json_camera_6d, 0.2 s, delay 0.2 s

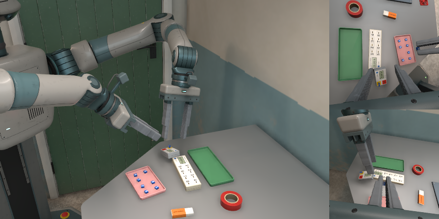R -30 77 920, 68 49 54, 35 44 -83, 9. L 32 85 1013, -13 98 16, -89 -4 -46, 60. Camera 1492, -1 -89 -45
{"right": {"position": [-0.030, 0.077, 0.920], "rotation": [0.642, -0.756, -0.130, 0.346, 0.437, -0.830], "gripper": 0.009}, "left": {"position": [0.032, 0.085, 1.013], "rotation": [0.446, 0.202, -0.872, -0.886, -0.039, -0.462], "gripper": 0.060}}

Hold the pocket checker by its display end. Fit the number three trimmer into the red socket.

{"right": {"position": [-0.030, 0.077, 0.920], "rotation": [0.642, -0.755, -0.130, 0.346, 0.437, -0.831], "gripper": 0.000}, "left": {"position": [0.015, 0.091, 1.050], "rotation": [0.391, 0.078, -0.917, -0.907, 0.204, -0.370], "gripper": 0.060}}
